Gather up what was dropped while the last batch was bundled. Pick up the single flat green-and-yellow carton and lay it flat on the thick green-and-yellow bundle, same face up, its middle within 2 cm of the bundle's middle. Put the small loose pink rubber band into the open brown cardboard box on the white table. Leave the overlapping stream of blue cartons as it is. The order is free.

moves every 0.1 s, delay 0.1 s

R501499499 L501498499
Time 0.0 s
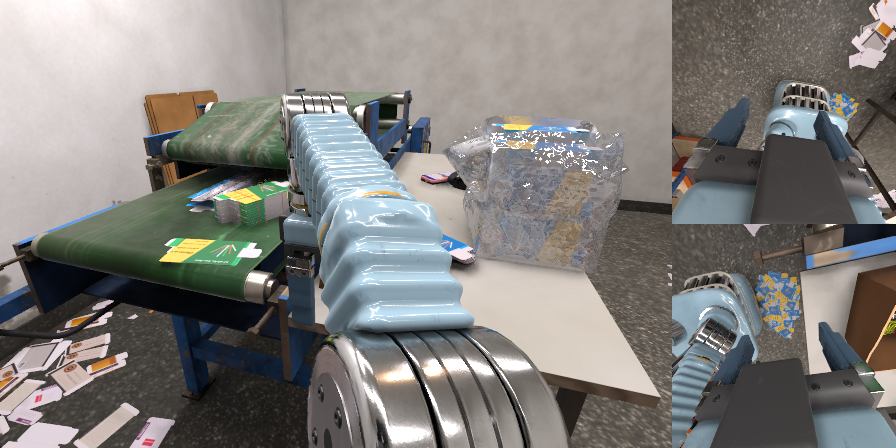C523 R493573353500600500531500595094e509541279 L376573213500600500531500595094e437544171

R501496499 L501496499
R501489500e500491500 L501489500e500491500
R501480500e500482500 L501480500e500482500
R501472500e500475501 L501472500e500475501
R501470499e500475501 L501470499e499475501
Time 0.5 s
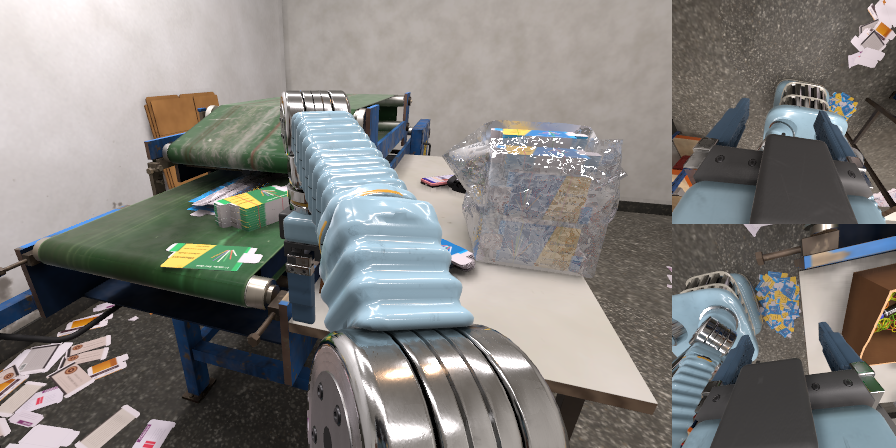C523 R493573353500600500531500595094e509540280 L376572213500600500531500595094e437544171

R500470499e500475501 L500471499e499476501
R500473499e500475500 L500473499e499476500
R501479500e500476499 L501479499e501476499
R501487500e500482498 L501487500e502481498
hold
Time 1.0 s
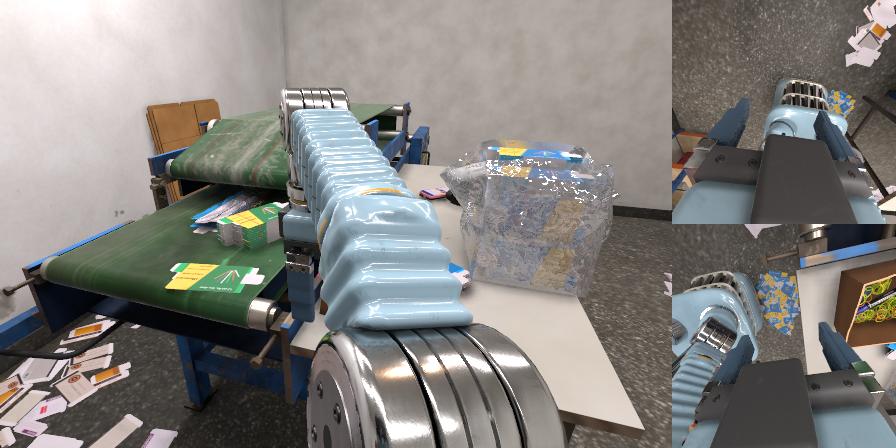C523 R493572353500600500531500595094e509542280 L376572213500600500531500595094e437545171

hold
R501499499
hold
hold
R494499507503504497460
R486501517507508494460
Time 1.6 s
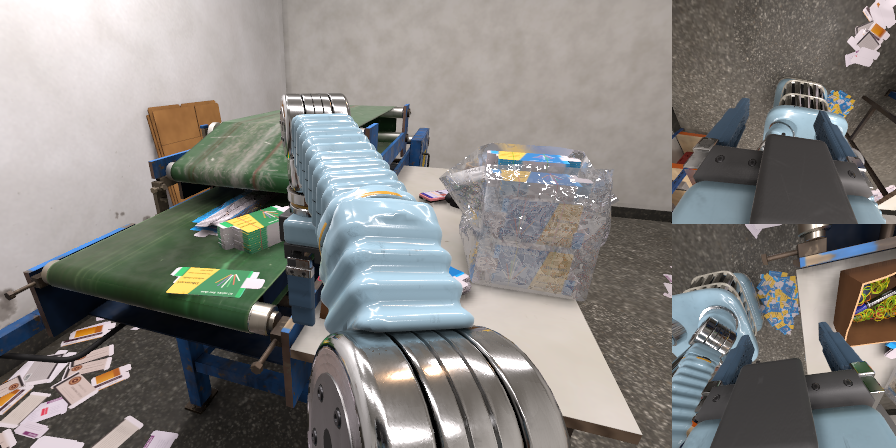C523 R493573353500600500531500595094e509541279 L376573213500600500531500595094e437544171

R476503528511514490460
R470504535514518487460
R466504539517520485461
R464504542518521484500
R463504543518522484500
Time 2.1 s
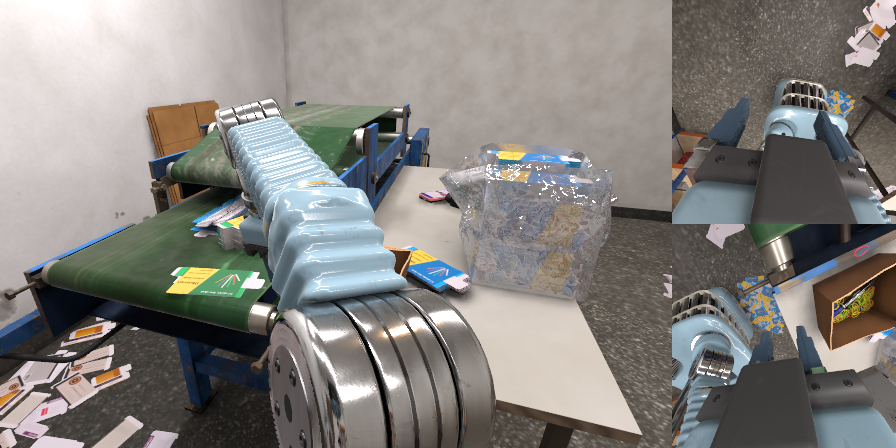C523 R482575366519597515549478584028e503540287 L376573213500600500531500595094e437544171

R462505544518522485500
R461507544518521485500
R462508543517520486500
R467509536514516489500e472536571
R473509528510512491500e464527543
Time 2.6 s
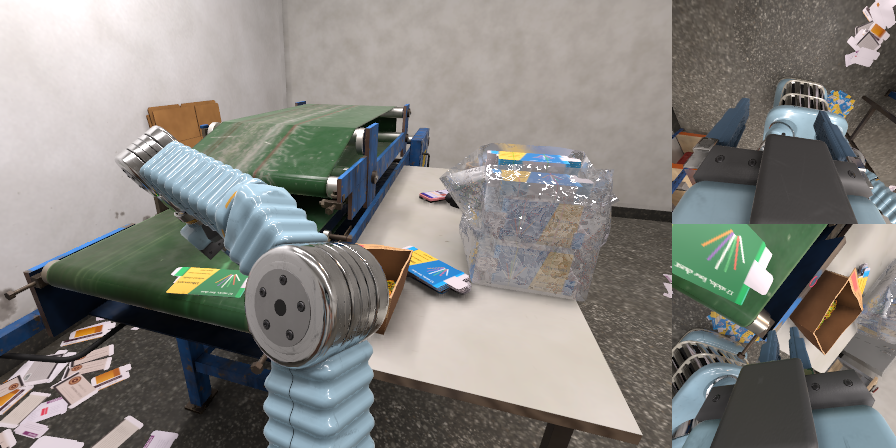C523 R464578386549582528563444553018e494548319 L376573213500600500531500595094e437544171

R478508522508509492500e458517520
R478507522508509492500e453515512
R475509525508509493500e448521511
R474510524508508493500e447525511
R479509519506506495500e456524509
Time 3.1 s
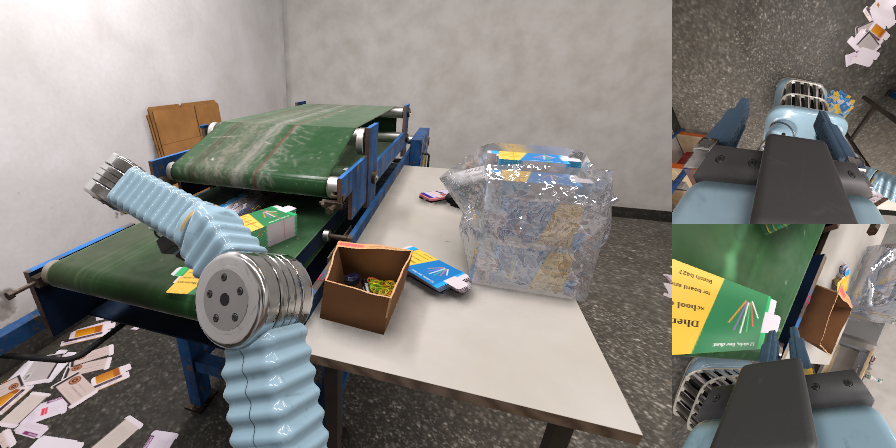C523 R452583398564571529563430533018e475558332 L376573213500600500531500595094e437544171

R486506513504504496500e470519505
Re485510503
hold
hold
hold
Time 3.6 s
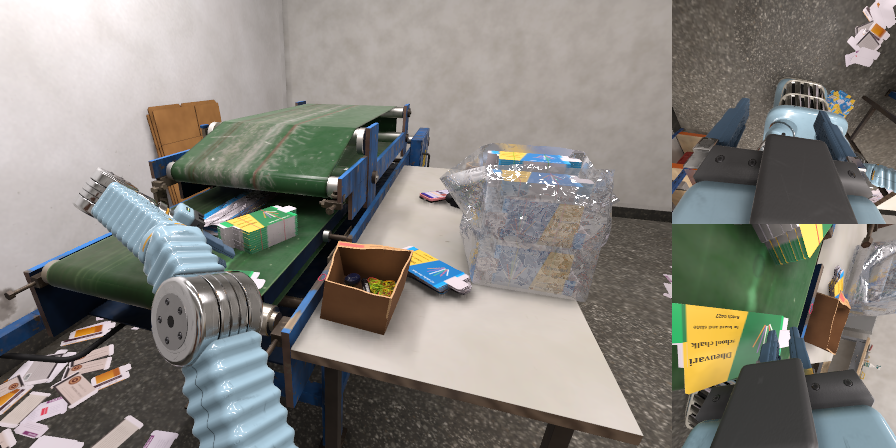C523 R446587404570566528561425525018e462566335 L376573213500600500531500595094e438544171

hold
hold
R501497498
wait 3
R502505500501500500500
R504511501
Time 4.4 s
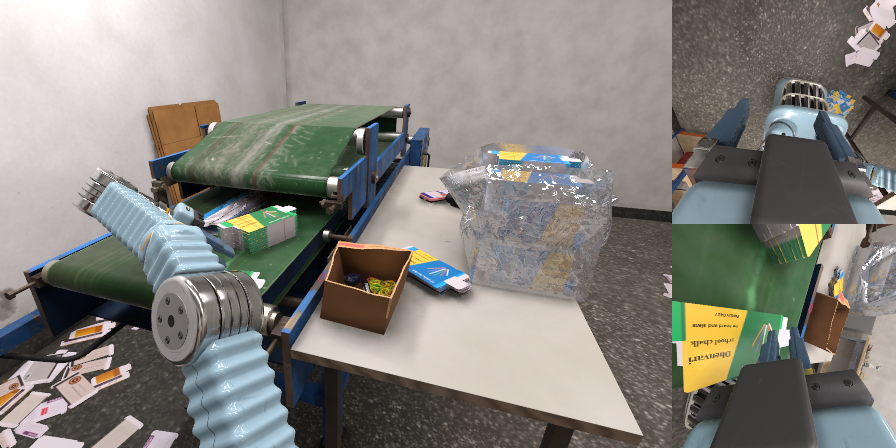C523 R446586404570566528561425525018e462565334 L376573213500600500531500595094e437544171

R504514501
R503512501
R501509500
R501506499
R500503496
